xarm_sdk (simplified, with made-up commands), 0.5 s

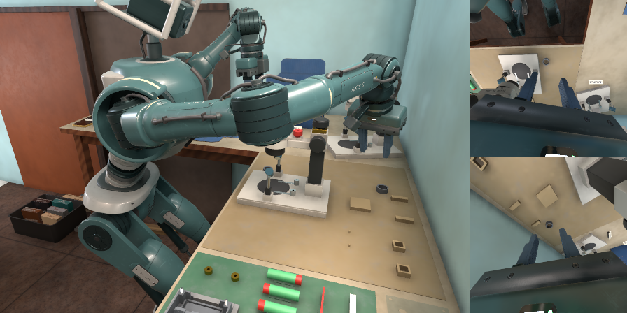R 583 -108 164, 21 31 -93, -82 57 0, 43. L 287 101 228, 9 -6 -99, 46 89 -1, 43. Base. Camera 325 -852 472, -9 91 -41, 100 10 -1
right.set_servo_cartesian([583.3, -108.3, 164.1, 179.8, 21.8, -124.8])
right.set_gripper_position(330)
left.set_servo_cartesian([287.2, 100.9, 227.7, -179.5, 6.3, 152.5])
left.set_gripper_position(334)
base.move(0.0, 0.0, 0.0)

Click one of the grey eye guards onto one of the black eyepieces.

right.set_servo_cartesian([644.2, -34.8, 99.0, 180.0, 23.6, -118.5])
left.set_servo_cartesian([329.2, 138.8, 194.8, -180.2, 9.5, 147.7])
base.move(-0.2, 0.1, 0.0)
